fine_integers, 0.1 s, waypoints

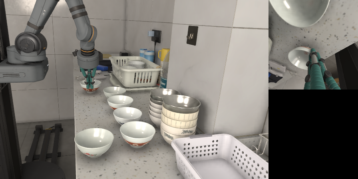R 377 -74 56, 6 37 -93, -13 -92 -37, 7. Camera 301 -1156 394, 27 91 -31, 96 -27 5
37729,-7439,5576,-27548,1982,-465,743

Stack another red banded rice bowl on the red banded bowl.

38859,-7000,7432,-27535,2051,-525,0
